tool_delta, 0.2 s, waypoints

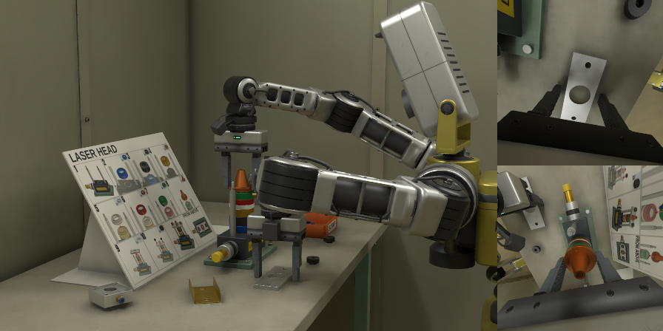R -17 273 1582, 0 100 0, -94 0 35, 55. L 57 427 1412, 1 100 0, 94 -1 -34, 69. Base. Camera 441, 0 14 99, 100 0 0

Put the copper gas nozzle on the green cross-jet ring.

R500500500500500500511 L500500500500500500460 B500500500
